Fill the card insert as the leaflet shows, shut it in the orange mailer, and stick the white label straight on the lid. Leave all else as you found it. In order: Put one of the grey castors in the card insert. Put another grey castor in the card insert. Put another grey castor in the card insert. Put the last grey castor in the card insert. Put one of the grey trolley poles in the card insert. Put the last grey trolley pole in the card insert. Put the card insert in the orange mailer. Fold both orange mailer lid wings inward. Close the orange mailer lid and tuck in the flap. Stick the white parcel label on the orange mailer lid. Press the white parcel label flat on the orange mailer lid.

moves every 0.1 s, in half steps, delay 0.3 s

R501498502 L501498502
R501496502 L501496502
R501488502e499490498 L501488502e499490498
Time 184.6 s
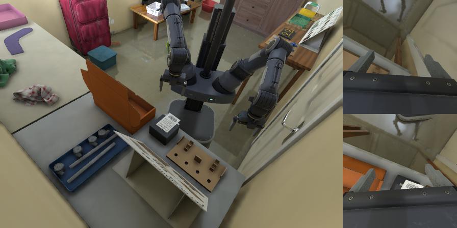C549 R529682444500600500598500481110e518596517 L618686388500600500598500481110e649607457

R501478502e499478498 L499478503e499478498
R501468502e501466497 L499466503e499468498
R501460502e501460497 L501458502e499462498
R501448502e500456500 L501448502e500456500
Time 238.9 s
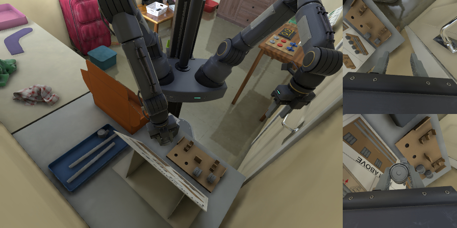C549 R528680359528596493587478544038e480562392 L615621361500600500600500508046e625545437

R580574477466450498500
R553564484475466497500
R526558491486482498500
R505542496
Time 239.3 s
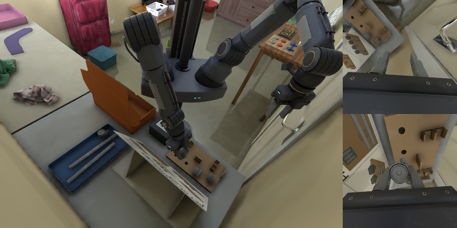C549 R548697354536591481560493580038e500574381 L615621361500600500600500508046e625545437

hold
R497502500
hold
hold
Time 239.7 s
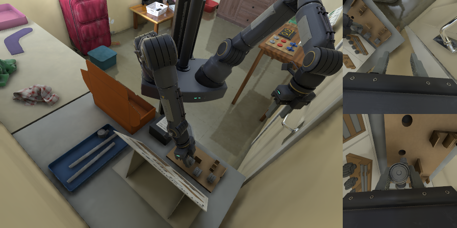C549 R554707352540589478549500587038e507581378 L615621361500600500600500508046e625545437

hold
R497500502
R496500501
R496500501
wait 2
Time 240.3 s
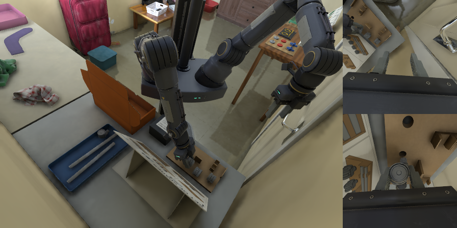C549 R554707352540589477550500587038e506581378 L615621361500600500600500508046e625545437

hold
R497502502
R495506504
R495510506
R496510505
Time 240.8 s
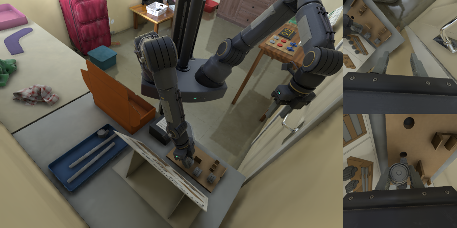C549 R553707352539589477550500587038e506581378 L615621361500600500600500508046e625545437

R498508504
R500506500499502498500
R502502499496502495500
R503500500493500490500
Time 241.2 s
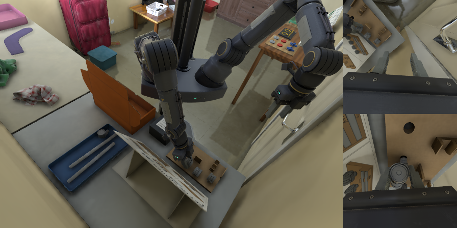C549 R553710352539589478550500587038e507583377 L615621361500600500600500508046e625545437

R500500503491500484500
R495502504488500481500
R492504503488500481500
R495506504489500483500
